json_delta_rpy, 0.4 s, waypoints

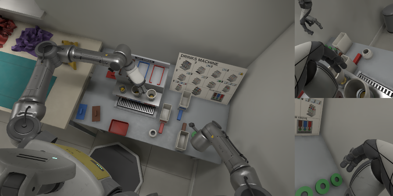R 563 -408 223, 0 0 -100, 82 -58 0, 66, tips 12 10 134, 26 92 136, 7 92 136, -11 44 71. L 566 71 274, -3 1 -100, 20 98 1, 72, tips 11 -7 134, 25 -95 136, 7 -95 135, -11 -44 71. Base. Camera 258 -215 1271, 27 19 -94, 56 -83 0

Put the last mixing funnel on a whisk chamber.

{"right": {"position": {"x": -0.1, "y": 0.0, "z": -0.1}, "thumb": {"thumb_x": -0.2, "thumb_y": -0.2, "thumb_z": 0.0}, "index": {"index_x": 0.0, "index_y": 0.2, "index_z": 0.0}, "middle": {"middle_x": -0.1, "middle_y": 0.7, "middle_z": 0.0}, "ring": {"ring_x": 0.0, "ring_y": -0.2, "ring_z": -0.6}}, "left": {"position": {"x": -41.8, "y": -67.0, "z": 2.9}, "rotation": {"roll": 0.0, "pitch": 0.2, "yaw": -0.1}, "grip": 0.70, "thumb": {"thumb_x": 0.0, "thumb_y": 0.6, "thumb_z": 0.0}, "middle": {"middle_x": 0.0, "middle_y": -0.2, "middle_z": 0.0}, "ring": {"ring_x": 0.0, "ring_y": 0.0, "ring_z": 0.1}}, "base": {"forward": -0.1, "left": 0.0, "turn_left": 0.0}}
